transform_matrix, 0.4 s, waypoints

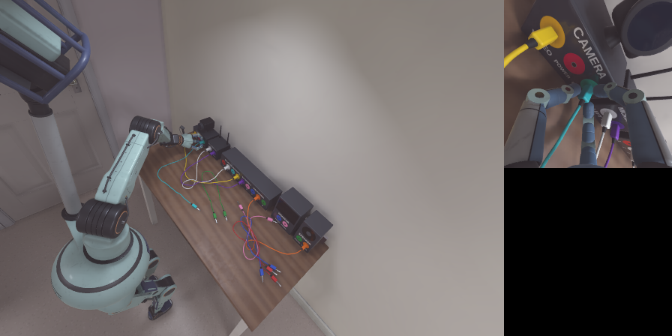R 634 394 857, 89 -5 -46, 18 -87 45, 23, tips 0 -21 146, 15 8 144, -18 11 146. Base. Camera -31 -554 1889, 56 41 -72, 72 -67 18
matrix: 0.425 0.180 0.887 0.634 0.483 -0.874 -0.054 0.394 0.766 0.452 -0.458 0.857; gripper: 0.023; thumb: 0.000 -0.021 0.146; index: 0.015 0.008 0.144; middle: -0.018 0.011 0.146
base: 0.000 0.000 0.000

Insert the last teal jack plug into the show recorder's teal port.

matrix: 0.447 0.154 0.881 0.620 0.464 -0.882 -0.082 0.393 0.764 0.446 -0.466 0.878; gripper: 0.029; thumb: 0.000 -0.022 0.146; index: 0.019 0.011 0.147; middle: -0.020 0.012 0.146
